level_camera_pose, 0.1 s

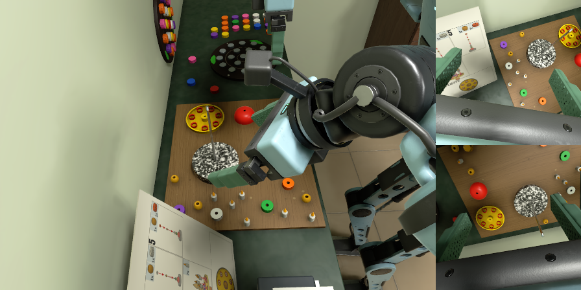R 86 356 563, 1 100 0, -4 0 -100, 99. L 5 324 267, -59 73 36, 52 0 86, 110. Base. Camera 1535, -6 77 64, 100 8 0
R521589391501600500496500400099 L501581317441573536552500586110 B500500500

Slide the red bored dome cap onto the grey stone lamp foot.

R519597396509600499488500401088
